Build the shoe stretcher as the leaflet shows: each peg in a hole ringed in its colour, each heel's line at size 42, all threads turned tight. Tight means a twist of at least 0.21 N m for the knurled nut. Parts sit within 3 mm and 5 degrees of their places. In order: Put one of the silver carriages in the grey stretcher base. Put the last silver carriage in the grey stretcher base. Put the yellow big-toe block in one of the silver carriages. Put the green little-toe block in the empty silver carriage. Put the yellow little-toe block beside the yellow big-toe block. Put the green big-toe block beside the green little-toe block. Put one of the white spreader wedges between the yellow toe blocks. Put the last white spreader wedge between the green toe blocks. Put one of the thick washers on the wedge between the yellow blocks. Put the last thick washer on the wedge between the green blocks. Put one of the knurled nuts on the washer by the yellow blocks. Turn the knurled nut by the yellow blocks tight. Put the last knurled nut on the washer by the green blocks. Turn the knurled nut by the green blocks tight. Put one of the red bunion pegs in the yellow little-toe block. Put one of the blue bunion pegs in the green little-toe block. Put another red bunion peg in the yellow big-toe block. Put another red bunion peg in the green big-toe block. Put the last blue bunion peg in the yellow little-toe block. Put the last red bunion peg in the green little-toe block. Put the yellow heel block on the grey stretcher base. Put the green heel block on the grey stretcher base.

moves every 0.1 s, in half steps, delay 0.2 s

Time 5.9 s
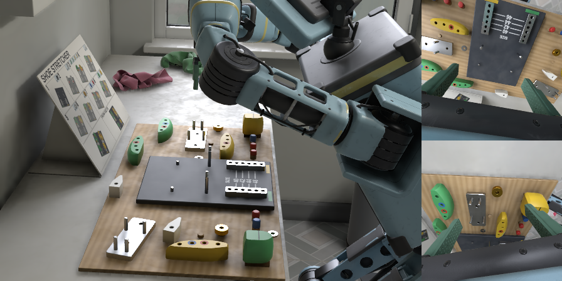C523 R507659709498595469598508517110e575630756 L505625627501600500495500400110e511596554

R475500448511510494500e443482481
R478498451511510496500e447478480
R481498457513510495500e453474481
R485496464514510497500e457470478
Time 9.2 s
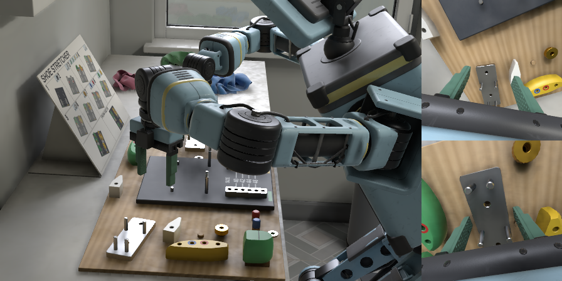C523 R496688687499600500600501494072e547623743 L472665566501600501585500447072e520614503

L468540439498470502500
L477528458500480500500
L489514478500490500500
hold
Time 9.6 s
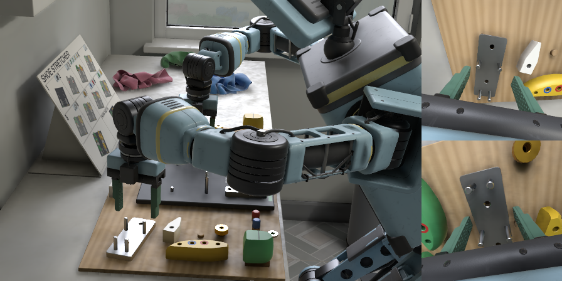C523 R496688687499600500600501494072e547623743 L465674552500600500595500469072e522618499

hold
hold
R500500500500500500460
R500500500500500500460
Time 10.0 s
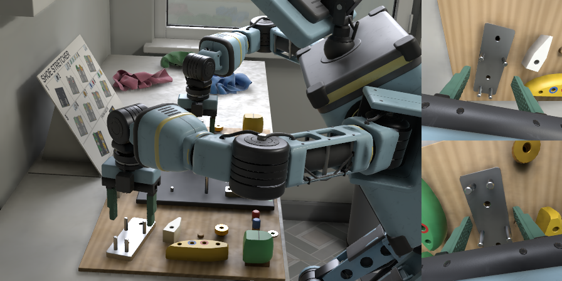C523 R496688687500600500600501494072e547623743 L463676549500600500596500473072e523619499

R500500500500500500460
R500500500500500500460
R500496498500500500490
R498470492500494500490
